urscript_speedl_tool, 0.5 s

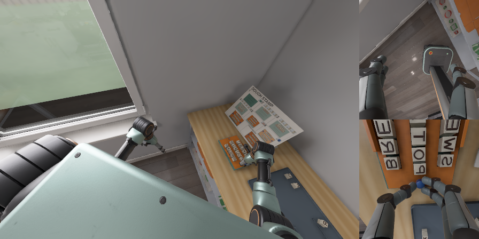R 425 800 221, 5 100 -2, 95 -5 30, 8, tips 0 -13 145, 12 14 146, -12 11 146. L -162 690 288, 0 100 0, 92 0 -39, 126, tips 0 75 145, 12 -74 147, -12 -74 147. Base. Camera 844, 0 81 58, 100 0 0

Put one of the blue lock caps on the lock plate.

speedl(in_tool([0.000, 0.000, 0.000, 0.00, 0.00, 0.00]), a=5) # right
rq_move(225) # right
set_thumb([0.000, -0.018, 0.005]) # right
set_index([0.000, 0.021, 0.005]) # right
set_middle([0.000, 0.012, 0.001]) # right
speedl(in_tool([0.000, 0.000, 0.000, 0.00, 0.00, 0.00]), a=5) # left
rq_move(0) # left
set_thumb([0.000, 0.000, 0.000]) # left
set_index([0.000, 0.000, 0.000]) # left
set_middle([0.000, 0.000, 0.000]) # left
set_base([0.000, 0.000, 0.000])
